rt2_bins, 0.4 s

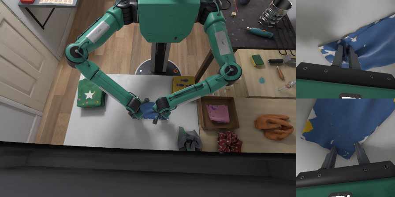R 604 -182 15, -1 0 -100, 70 71 0, 46. L 602 -17 16, -1 0 -100, -61 -79 1, 15. Base. Camera 865 -86 970, -37 -2 -93, -2 100 -1

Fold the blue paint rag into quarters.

0 128 128 128 128 128 128 149 132 133 128 128 128 128 197 128 128 128
